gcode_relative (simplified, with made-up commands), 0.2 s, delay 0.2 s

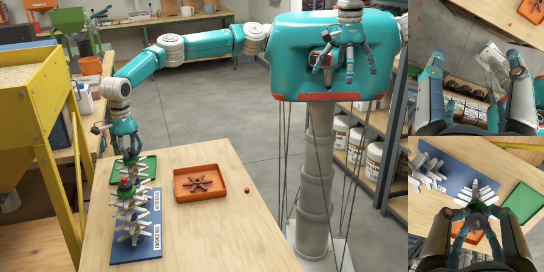R 461 -654 1066, 1 1 -100, -100 2 -1, 32, tips 0 -21 123, 23 0 123, 0 24 123, -23 0 123. L 419 -18 1305, 0 0 -100, 0 -100 0, 126, tips 0 73 123, 73 0 123, 0 -73 123, -73 0 123. Base. Camera 1358 -209 1597, -87 -19 -46, -17 98 -8

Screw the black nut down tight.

T1 G91 G1 X0.0 Y-0.1 Z-0.3 A-0.3 B-0.1 C16.9 S41.7
T1 M100 (thumb) 0.0 -4.1 -0.1
T1 M100 (index) 4.4 0.0 -0.1
T1 M100 (middle) 0.0 4.1 -0.1
T1 M100 (ring) -4.3 0.0 -0.1
